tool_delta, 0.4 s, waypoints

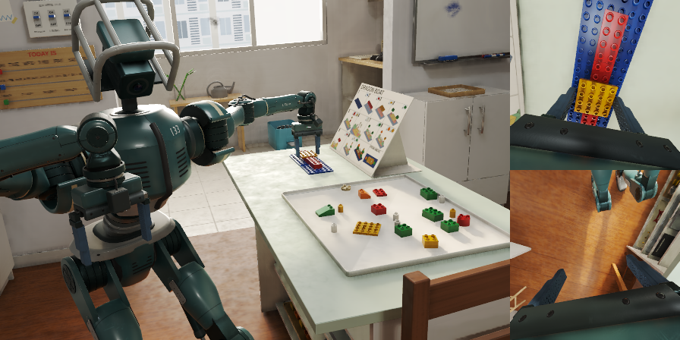R -275 376 776, 0 100 0, 72 0 70, 110. L 171 520 1793, 0 100 0, -98 0 -20, 69. Base. Camera 558, -2 31 95, 100 7 0

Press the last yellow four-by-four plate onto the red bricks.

R500500500 L644510458500500515503 B500500500
